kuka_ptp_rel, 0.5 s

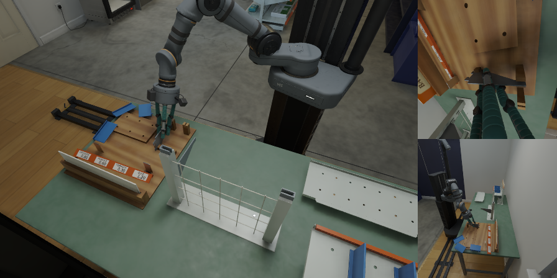R joints 58 -26 43 105 46 27 -41, 580 -299 48, 41 11 -91, -63 -68 -37, 27. Torso joints 702. Base. Camera 958 289 768, -49 -44 -75, -64 76 -3

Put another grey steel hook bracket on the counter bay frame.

GRIP(0.0)
